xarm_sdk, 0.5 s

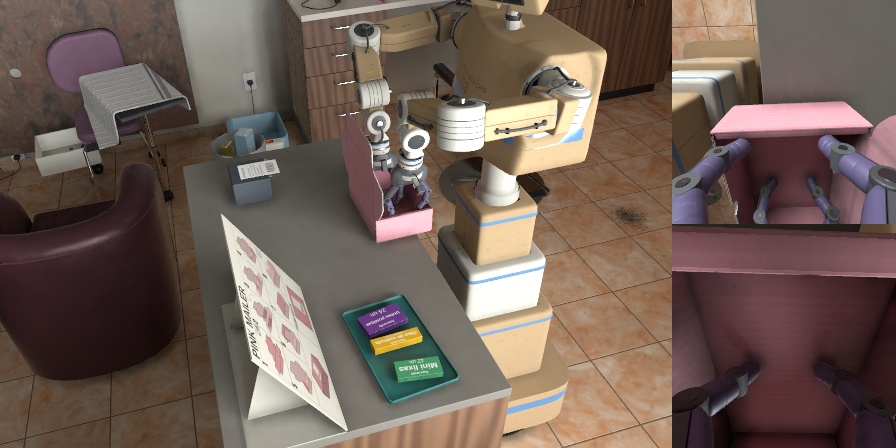R 345 -9 900, -1 25 -97, -100 -2 1, 48, tips 0 -30 146, 0 35 148. L 329 124 970, 0 -14 -99, 100 4 0, 63, tips 0 40 146, 0 -40 147. Base. Camera 779 1359 1924, -17 -78 -61, -97 25 -5
right.set_servo_cartesian([345.1, -9.3, 900.4, 179.5, 14.2, -88.7])
right.set_gripper_position(322)
right.move_thumb(0.0, -29.8, 146.5)
right.move_index(0.0, 34.6, 148.0)
left.set_servo_cartesian([328.6, 123.8, 970.2, -179.9, 8.2, 92.0])
left.set_gripper_position(424)
left.move_thumb(0.0, 39.9, 146.2)
left.move_index(0.0, -39.5, 146.9)
base.move(0.0, 0.0, 0.0)

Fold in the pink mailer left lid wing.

right.set_servo_cartesian([343.6, -9.3, 891.2, 179.7, 14.1, -88.6])
right.set_gripper_position(304)
right.move_thumb(0.0, -29.8, 146.6)
right.move_index(0.0, 31.7, 147.9)
left.set_servo_cartesian([350.5, 168.5, 983.8, -180.1, 16.0, 105.5])
left.set_gripper_position(253)
left.move_thumb(0.0, 25.7, 145.6)
left.move_index(0.0, -23.9, 145.6)
base.move(0.0, 0.3, 0.0)
